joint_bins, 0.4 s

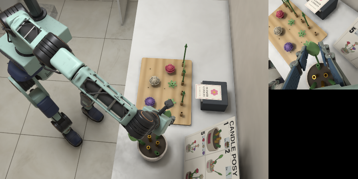R joints 12 66 17 46 19 73 78, 703 94 187, -1 55 -83, 100 3 1, 33. Torso joints 420. Camera 916 -268 1162, -35 34 -87, 78 62 -7

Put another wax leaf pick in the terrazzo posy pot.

130 128 128 134 127 124 122 55 128
